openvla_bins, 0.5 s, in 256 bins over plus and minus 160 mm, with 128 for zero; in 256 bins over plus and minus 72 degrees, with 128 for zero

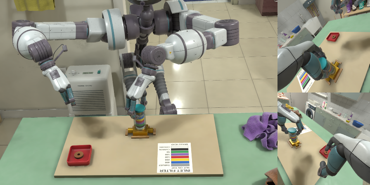R -290 37 1651, 29 76 58, 37 47 -80, 30, tips 24 24 133, 25 93 135, 8 54 93. L -1 80 1662, 9 84 54, 57 -49 66, 46, tips 22 -23 153, 34 -89 154, 9 -90 154. Camera 1103, -8 -84 -54

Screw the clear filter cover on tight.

128 128 128 128 128 128 64 128 128 128 128 128 128 128 128 128 127 128 128 134 191 170 70 128 141 130 129 121 129 128 122 130
